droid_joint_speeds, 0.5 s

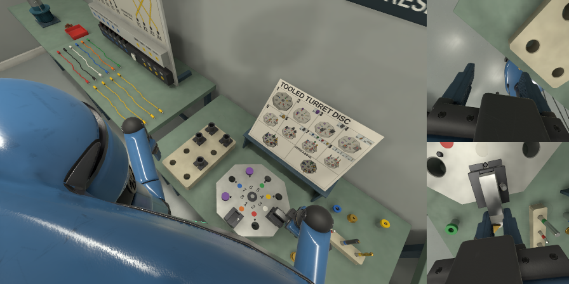R joints -10 -19 122 -1 -97 -64, 338 -173 955, 11 1 -99, 96 -27 10, 20. L joints 49 1 104 0 -105 -35, 314 488 956, 0 0 -100, 25 -97 0, 74. Torso joints 831. Base. Head 28 58. Camera 91 33 1742, 46 25 -85, 48 -88 0

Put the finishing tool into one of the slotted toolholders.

[-0.01, -0.07, -0.06, -0.02, 0.22, 0.02, 0.90, 0.00, 0.00, 0.00, 0.00, 0.00, 0.00, 0.21, 0.000, 0.000, 0.000, 0.000, 0.00, 0.00]
